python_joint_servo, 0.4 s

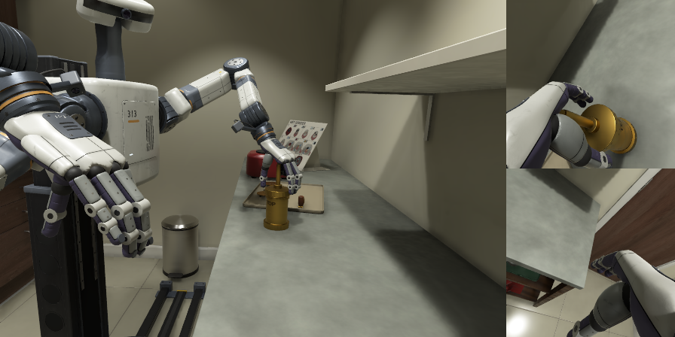R joints -14 58 60 129 77 -105 11, 343 -469 1001, 0 0 -100, 100 0 0, 96, tips 15 -12 123, 21 106 124, 4 106 125, -13 107 122, -28 104 102. L joints 131 43 -136 128 65 -40 70, 482 128 922, 0 0 -100, -90 44 0, 86, tips 15 4 124, 24 -97 125, 6 -98 125, -10 -41 66, -22 -39 60. Torso joints 608. Base. Camera 582 -774 1147, -19 96 -19, 98 20 3
right.servo_j([-0.253, 1.020, 1.045, 2.249, 1.350, -1.830, 0.190])
right.gripper.move(0.096)
right.move_thumb(0.015, -0.012, 0.123)
right.move_index(0.021, 0.106, 0.124)
right.move_middle(0.004, 0.106, 0.125)
right.move_ring(-0.013, 0.107, 0.122)
right.move_little(-0.028, 0.104, 0.102)
left.servo_j([2.279, 0.743, -2.370, 2.229, 1.142, -0.699, 1.220])
left.gripper.move(0.086)
left.move_thumb(0.015, 0.004, 0.124)
left.move_index(0.024, -0.097, 0.125)
left.move_middle(0.006, -0.098, 0.125)
left.move_ring(-0.010, -0.041, 0.066)
left.move_little(-0.022, -0.039, 0.060)
torso.move(0.608)
base.move(0.000, 0.000, 0.000)

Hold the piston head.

right.servo_j([-0.251, 1.023, 1.047, 2.248, 1.352, -1.832, 0.192])
left.servo_j([2.117, 0.545, -2.127, 2.203, 1.201, -1.379, 2.077])
left.move_middle(0.007, -0.098, 0.125)
left.move_ring(-0.010, -0.040, 0.065)
left.move_little(-0.021, -0.039, 0.060)
torso.move(0.606)
